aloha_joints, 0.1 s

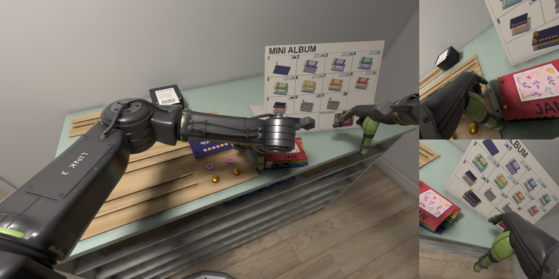R joints 85 73 -79 101 78 -62 20, 521 -366 897, 0 0 -100, 98 19 0, 96, tips 15 -12 123, 23 104 125, 6 106 126, -10 40 66, -22 39 59. L joints 85 -2 -94 87 50 -98 117, 490 -88 824, 5 -9 -99, -89 -46 -1, 68, tips 16 10 124, 15 -103 124, 6 -44 75, -10 -40 66, -21 -39 59. Torso joints 307. Base. Head 6 46. Camera 103 5 1277, 69 7 -72, 10 -100 0
[1.489, -0.033, -1.636, 1.520, 0.865, -1.716, 2.051, 0.71, 0.016, 0.010, 0.124, 0.015, -0.103, 0.124, 0.006, -0.044, 0.075, -0.010, -0.040, 0.066, -0.021, -0.039, 0.059, 1.492, 1.268, -1.380, 1.761, 1.357, -1.074, 0.342, 1.00, 0.015, -0.012, 0.123, 0.023, 0.104, 0.125, 0.006, 0.106, 0.126, -0.010, 0.040, 0.066, -0.022, 0.039, 0.059, 0.307, 0.000, 0.000, 0.000, 0.100, 0.799]

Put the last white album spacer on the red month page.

[1.479, -0.035, -1.643, 1.518, 0.856, -1.711, 2.054, 0.72, 0.015, 0.010, 0.124, 0.015, -0.104, 0.124, 0.006, -0.043, 0.074, -0.010, -0.040, 0.066, -0.021, -0.039, 0.060, 1.492, 1.268, -1.380, 1.761, 1.357, -1.074, 0.342, 1.00, 0.015, -0.012, 0.124, 0.023, 0.106, 0.125, 0.006, 0.106, 0.126, -0.010, 0.040, 0.065, -0.021, 0.039, 0.059, 0.307, 0.000, 0.000, 0.000, 0.100, 0.798]
